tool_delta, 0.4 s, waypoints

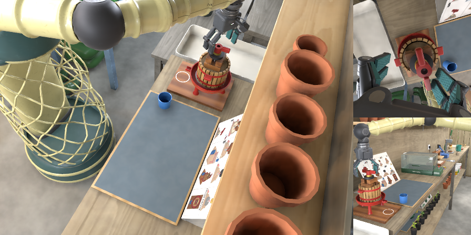R 225 763 825, -1 100 0, -82 -1 -57, 103. Base. Camera 1010, 6 84 53, 100 -8 0

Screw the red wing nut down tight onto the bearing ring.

R513519493500500500500 B500500500
